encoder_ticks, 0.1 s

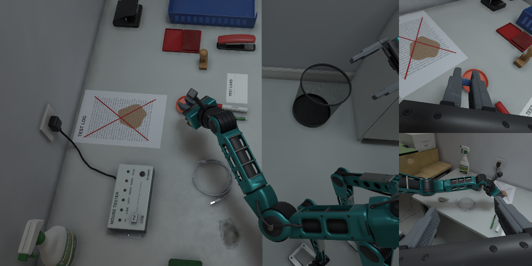R joints 58 31 -36 139 -108 66 4, 333 27 375, 28 90 -32, 95 -21 25, 94. L joints 41 33 -28 76 -151 50 18, 687 320 113, 82 -2 -57, -2 -100 0, 17. Torso joints 127. Camera 211 675 1096, 34 -29 -89, -65 -76 1
2708,2406,1638,3633,817,2799,2098,94,2513,2423,1735,2914,328,2615,2247,17,127

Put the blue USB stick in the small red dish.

2708,2405,1638,3633,817,2799,2098,94,2559,2352,1709,2792,291,2559,2239,0,127
